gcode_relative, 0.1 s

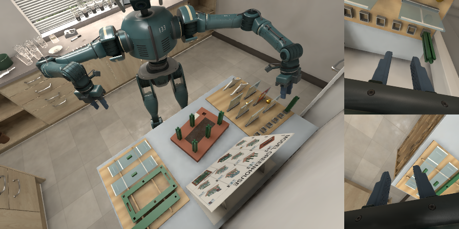R 369 -328 1093, 1 1 -100, 34 94 1, 40. L 533 556 993, 31 12 -94, -38 93 -1, 34. Base. Camera 930 -43 1641, -59 4 -81, 25 96 -13

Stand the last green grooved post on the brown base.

T2 G91 G1 X2.3 Y19.3 Z-3.7 A0.2 B-0.5 C-0.8 S33.5
